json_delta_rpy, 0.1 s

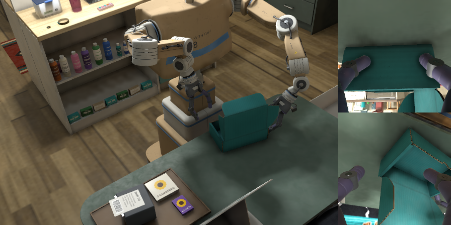R 338 -175 151, 36 11 -93, -31 95 0, 79, tips 0 -48 146, 0 47 147. L 470 62 34, -18 -65 -74, 97 -26 0, 65, tips 0 41 146, 0 -41 146. Base. Camera 1356 -911 1196, -67 38 -64, 55 83 -9

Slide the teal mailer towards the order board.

{"left": {"position": {"x": -5.4, "y": -10.3, "z": 0.6}, "rotation": {"roll": 0.0, "pitch": 0.1, "yaw": 2.0}}}
